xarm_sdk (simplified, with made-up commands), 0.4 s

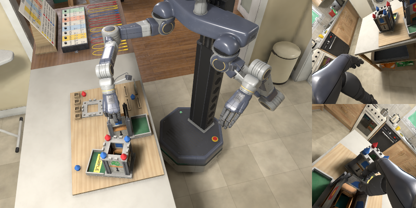R 608 20 194, 3 2 -100, 49 87 3, 2, tips 15 39 125, 24 56 125, 6 56 126, -10 43 56, -22 42 51. L 275 411 279, 0 0 -100, -100 0 0, 96, tips 15 12 123, 21 -106 124, 4 -106 125, -13 -107 122, -28 -104 102. Base. Camera 970 745 1219, -41 -49 -77, -74 67 -3
right.set_servo_cartesian([608.4, 20.2, 194.2, 178.4, 0.9, 150.4])
right.set_gripper_position(16)
right.move_thumb(15.0, 39.3, 124.9)
right.move_index(23.7, 56.1, 125.4)
right.move_middle(6.2, 56.0, 125.6)
right.move_ring(-10.2, 42.5, 56.1)
right.move_little(-21.6, 41.7, 50.7)
left.set_servo_cartesian([274.9, 411.2, 279.1, 179.9, -0.1, -90.0])
left.set_gripper_position(850)
left.move_thumb(15.0, 12.0, 123.1)
left.move_index(21.1, -105.7, 124.2)
left.move_middle(4.0, -106.2, 125.3)
left.move_ring(-12.5, -106.9, 121.5)
left.move_little(-28.2, -104.4, 102.2)
base.move(0.0, 0.0, 0.0)

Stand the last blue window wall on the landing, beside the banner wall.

right.set_servo_cartesian([608.9, 19.2, 166.9, 178.4, 0.9, 150.9])
right.set_gripper_position(0)
right.move_thumb(15.1, 47.3, 122.4)
right.move_index(22.4, 51.8, 124.1)
right.move_middle(5.6, 51.8, 123.4)
right.move_ring(-9.9, 42.3, 56.1)
right.move_little(-20.9, 40.9, 51.1)
base.move(0.0, -0.1, 0.0)
